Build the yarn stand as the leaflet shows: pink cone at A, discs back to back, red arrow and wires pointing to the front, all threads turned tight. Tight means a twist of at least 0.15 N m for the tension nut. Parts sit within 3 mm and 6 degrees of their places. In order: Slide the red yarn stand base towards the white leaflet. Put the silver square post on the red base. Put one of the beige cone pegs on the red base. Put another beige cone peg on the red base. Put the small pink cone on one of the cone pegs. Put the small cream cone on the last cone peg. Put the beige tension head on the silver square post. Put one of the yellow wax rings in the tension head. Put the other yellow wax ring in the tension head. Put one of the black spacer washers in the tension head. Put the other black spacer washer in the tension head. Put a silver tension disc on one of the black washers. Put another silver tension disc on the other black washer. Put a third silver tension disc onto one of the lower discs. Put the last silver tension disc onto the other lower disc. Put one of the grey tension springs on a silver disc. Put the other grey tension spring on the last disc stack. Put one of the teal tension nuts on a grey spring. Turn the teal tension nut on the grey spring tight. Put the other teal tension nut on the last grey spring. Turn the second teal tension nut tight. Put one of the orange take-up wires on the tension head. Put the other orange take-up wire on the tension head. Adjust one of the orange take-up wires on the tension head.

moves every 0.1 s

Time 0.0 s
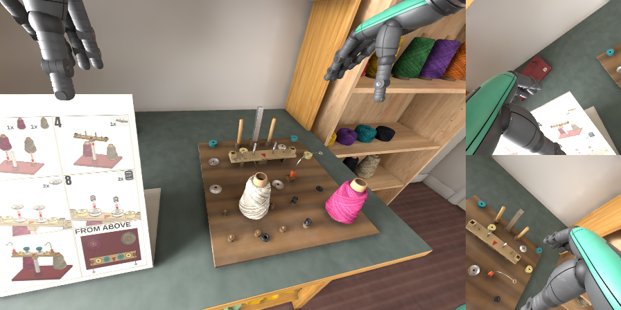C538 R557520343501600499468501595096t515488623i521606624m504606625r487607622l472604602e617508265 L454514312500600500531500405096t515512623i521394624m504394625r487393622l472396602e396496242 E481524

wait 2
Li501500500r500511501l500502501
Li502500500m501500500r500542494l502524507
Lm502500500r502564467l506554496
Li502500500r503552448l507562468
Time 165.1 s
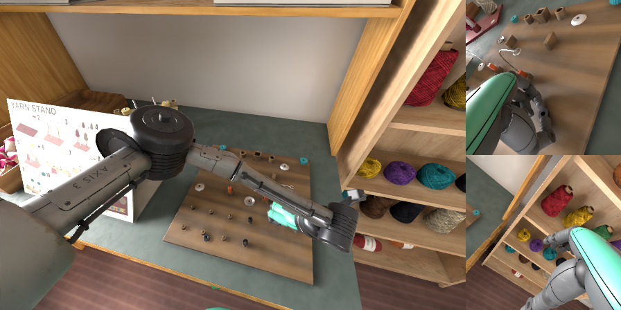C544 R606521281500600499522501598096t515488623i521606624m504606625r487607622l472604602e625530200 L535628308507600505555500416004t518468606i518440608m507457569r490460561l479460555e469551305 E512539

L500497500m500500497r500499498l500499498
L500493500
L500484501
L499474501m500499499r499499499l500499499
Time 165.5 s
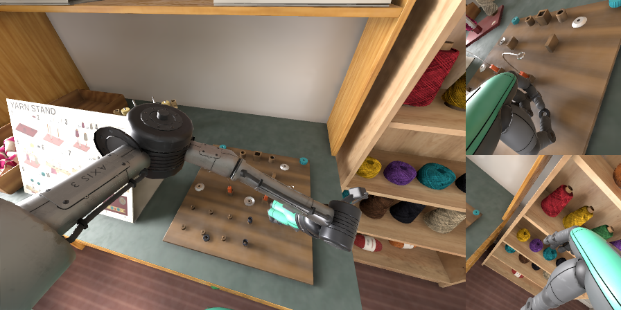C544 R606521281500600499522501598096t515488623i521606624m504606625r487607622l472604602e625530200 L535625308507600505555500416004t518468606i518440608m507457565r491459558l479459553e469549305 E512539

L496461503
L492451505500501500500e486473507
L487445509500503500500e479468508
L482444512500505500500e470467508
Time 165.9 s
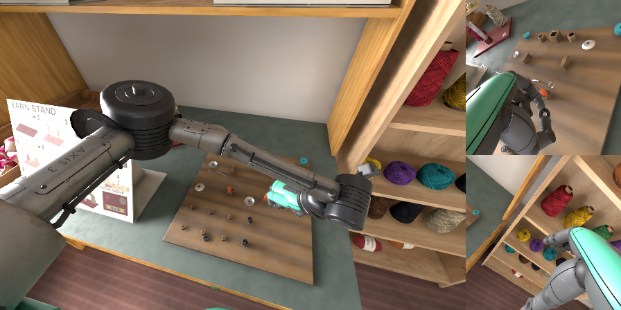C544 R606521281500600500522501598096t515488623i521606624m504606625r487607622l472604602e625531201 L532608310508600505553500415004t518468607i519440608m507456565r490459558l478458552e463540308 E512539

L476448517500507500500e464467506
L471451521500509500500e458458502
L465457524500510500500e451460498
L461462526499511500500
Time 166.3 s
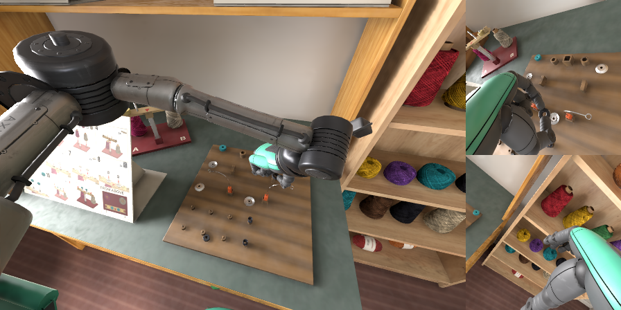C544 R606521281500600500522501598096t515488623i521606624m504606625r487607622l472604602e625531200 L521588318509600505543500410004t518468607i519440608m507456565r490459558l478458552e446525309 E512539

L457468529499512501500
L455472531500513501500
L453476533500513500500
L452481533500514500500
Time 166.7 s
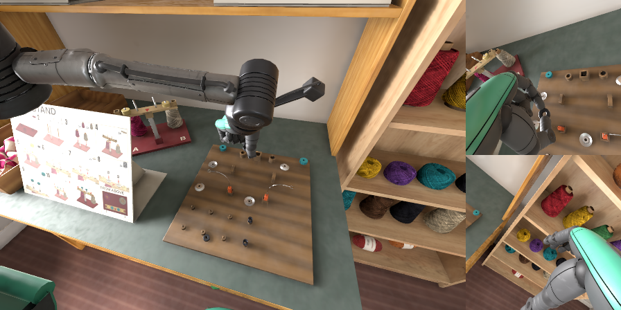C544 R606521281500600499522501598096t515488623i521606624m504606625r487607622l472604602e625530200 L504577330509600502527500404004t518468607i519440608m507456565r490459558l478458552e421521305 E512539

L451484534500514500500
L451487533500515500500
L450489534501515500500
L450492534501515500500
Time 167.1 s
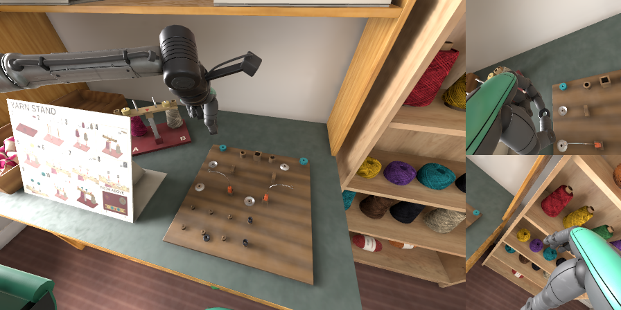C544 R606521281500600500522501598096t515488623i521606624m504606625r487607622l472604602e625530200 L485571344509600501507500400004t518468607i519440608m507456565r490459558l478458552e400525294 E512539

L450494535500514500500
L450496535500514500500e474509475
L450497535501514500500e480506478
L449498535501514500500
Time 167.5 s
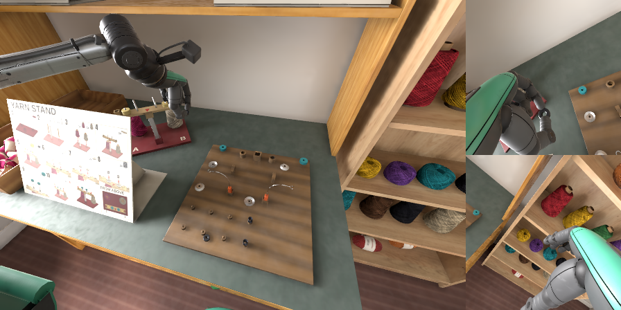C544 R606521281500600499522501598096t515488623i521606624m504606625r487607622l472604602e625531201 L465569358509600499487500401004t518468607i519440608m507456565r490459558l478458552e388528283 E512539

L449499535500513501500
L449501534500512501500
L450502534501511500500
L450503534501510500500
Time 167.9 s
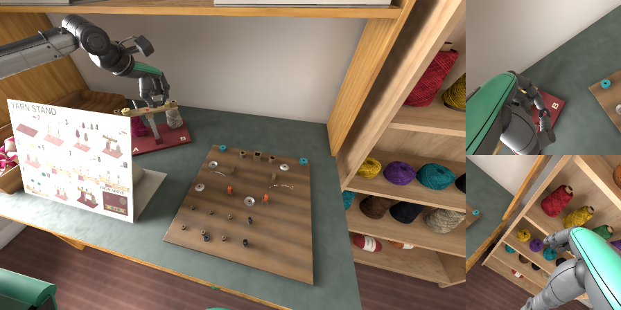C544 R606521281500600500522501598096t515488623i521606624m504606625r487607622l472604602e625531201 L445570372508600497471500404004t518468607i519440608m507456565r490459558l478458552e386531281 E512539

L450505535501508500500
L451506535500507500500e510499513
L452508533500505500500
L455509531
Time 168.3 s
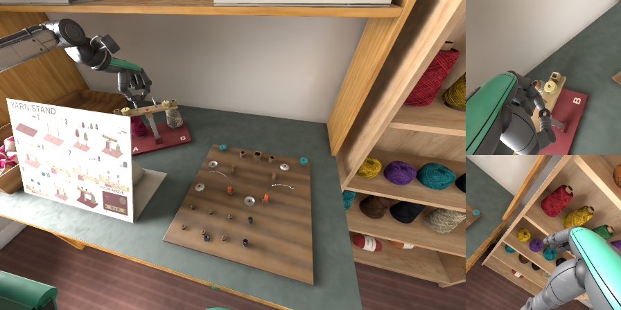C544 R606521281500600499522501598096t515488623i521606624m504606625r487607622l472604602e625530200 L428571384509600496462499408004t518468607i519440608m507456565r490459558l478458552e390531286 E512539

L464512524
L477512516501500501500
L488508508
L495504503
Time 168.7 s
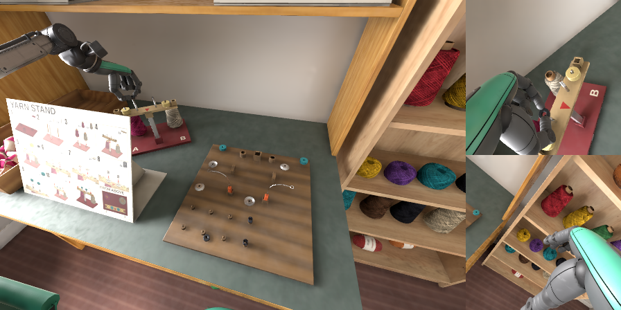C544 R606521281500600499522501598096t515488623i521606624m504606625r487607622l472604602e625530200 L415576393508600496460499408004t518468607i519440608m507456565r490459558l478458552e395533290 E512539

hold
hold
hold
hold
L501499499
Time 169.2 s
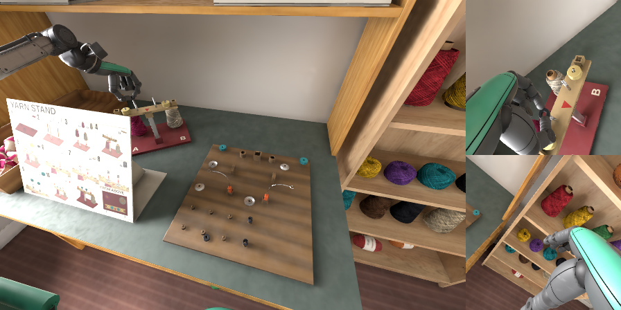C544 R606521281500600499522501598096t515488623i521606624m504606625r487607622l472604602e624530200 L415576394508600496460500408004t518468607i519440608m507456565r490459558l478458552e395533291 E512539

hold
L501500499
L500502499
L500503500
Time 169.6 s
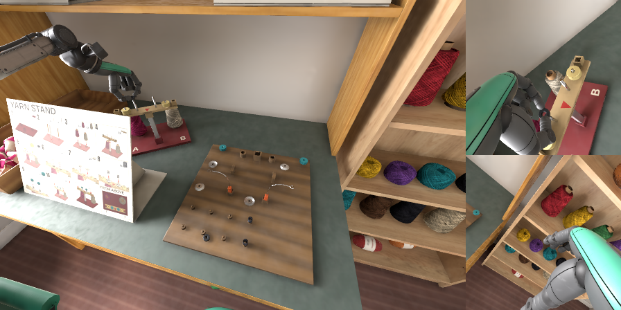C544 R606521281500600499522501598096t515488623i521606624m504606625r487607622l472604602e624530200 L415577393508600496461500408004t518468607i519440608m507456565r490459558l478458552e394533290 E512539

L500503500
L500503500
L500504499
L500505500
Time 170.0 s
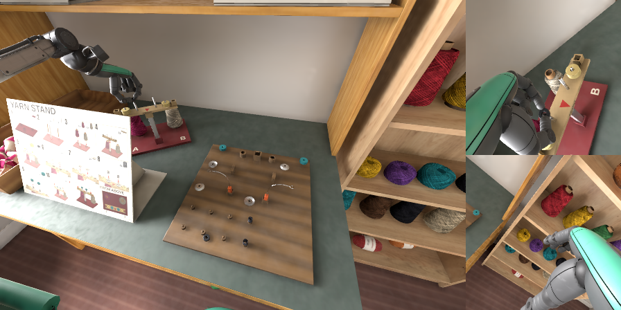C544 R606521281500600499522501598096t515488623i521606624m504606625r487607622l472604602e624530200 L415578393508600496461500408004t518468607i519440608m507456565r490459558l478458552e394534290 E512539

L500505500
L500506500
L500506500
L500506500500500499500
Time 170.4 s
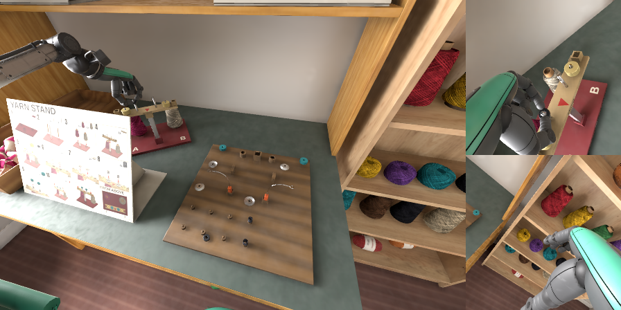C544 R606521281500600499522501598096t515488623i521606624m504606625r487607622l472604602e624530200 L415580393508600496461500408004t518468607i519440608m507456565r490459558l478458552e394534290 E512539

L500505500
L500506499
L499506500499500499500
L499506500
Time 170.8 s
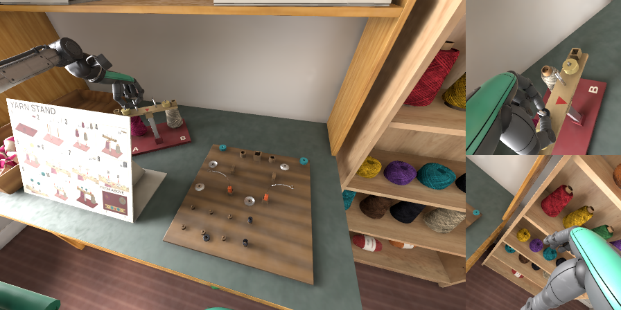C544 R606521281500600499522501598096t515488623i521606624m504606625r487607622l472604602e624530200 L415583393509599496461500408004t518468607i519440608m507456565r490459558l478458552e394535290 E512539

L500506500
L501506499500500499500
L500506499
L499506500500500499500
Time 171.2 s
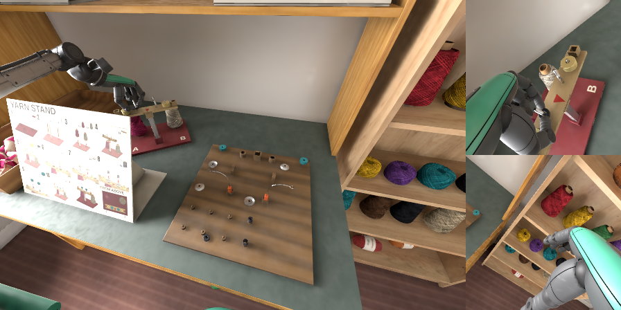C544 R606521281500600499522501598096t515488623i521606624m504606625r487607622l472604602e624530200 L415585393511599495460500408004t518468607i519440608m507456565r490459558l478458552e394536291 E512539

L499506500500500499500
L500506500
L500504500500500499500
hold
